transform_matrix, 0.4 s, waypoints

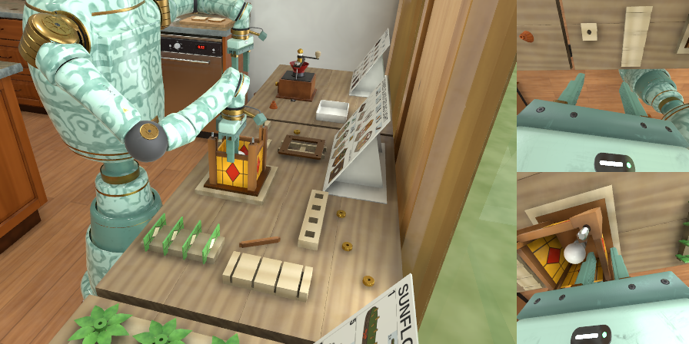R 419 -44 929, -1 0 -100, 0 -100 0, 28. L 305 400 1041, 2 1 -100, -24 -97 -1, 64. Base. Camera 736 -993 1468, -21 83 -51, 97 26 3
right matrix: 1.000 0.005 -0.011 0.419 0.005 -1.000 -0.002 -0.044 -0.011 0.002 -1.000 0.929; gripper: 0.028
left matrix: 0.970 -0.243 0.015 0.305 -0.243 -0.970 0.011 0.400 0.012 -0.015 -1.000 1.041; gripper: 0.064
base: 0.000 0.000 0.000

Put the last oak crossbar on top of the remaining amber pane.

right matrix: 1.000 0.005 -0.013 0.419 0.005 -1.000 -0.001 -0.044 -0.013 0.001 -1.000 0.943
left matrix: 0.968 -0.251 0.012 0.304 -0.251 -0.968 0.012 0.401 0.008 -0.014 -1.000 1.042
